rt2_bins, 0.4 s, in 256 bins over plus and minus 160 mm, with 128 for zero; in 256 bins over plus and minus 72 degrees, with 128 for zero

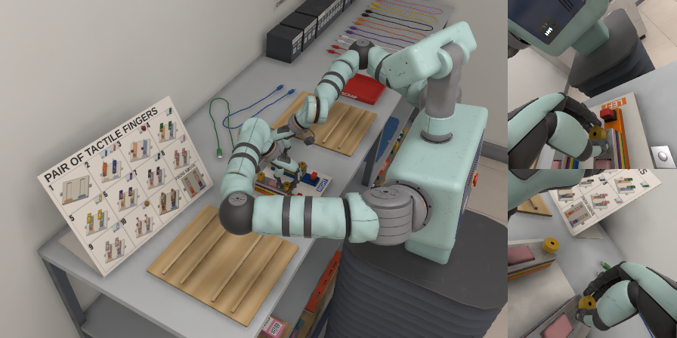R 472 -46 919, 0 0 -100, 96 29 0, 18, tips 12 24 104, 18 54 105, 3 55 105. L 389 57 919, 0 0 -100, 85 53 0, 18, tips 13 -24 104, 18 -54 106, 3 -55 106. Base. Camera 11 926 1847, 36 -64 -68, -87 -50 1

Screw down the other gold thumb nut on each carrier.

0 127 127 128 128 128 192 180 128 125 128 128 129 128 128 130 128 127 127 128 128 128 192 171 128 130 128 128 124 128 128 125 128 128 128 128
